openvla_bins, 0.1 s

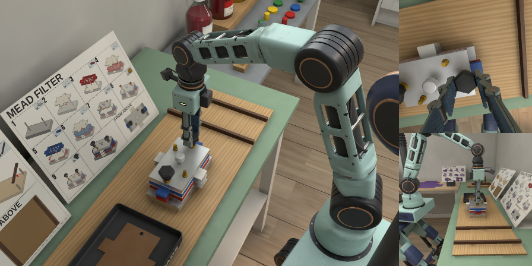R -21 4 1225, -1 69 72, 41 -66 63, 35. Base. Camera 1824, 1 -69 -73

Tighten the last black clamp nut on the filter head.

128 128 128 128 137 138 1 128 128 128
